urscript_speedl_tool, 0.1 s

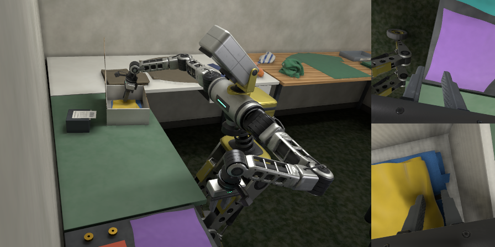R -271 850 1705, -26 97 3, -23 -9 97, 28. L 189 731 745, -6 99 16, -93 0 -38, 31. Base. Camera 895, 6 50 86, 99 -11 0

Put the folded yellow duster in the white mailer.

speedl(in_tool([0.012, 0.044, -0.032, 0.00, 0.00, 0.00]), a=5) # right
rq_move(191) # right
speedl(in_tool([0.000, 0.000, 0.000, 0.00, 0.00, 0.00]), a=5) # left
rq_move(184) # left
set_base([0.000, 0.000, 0.00])
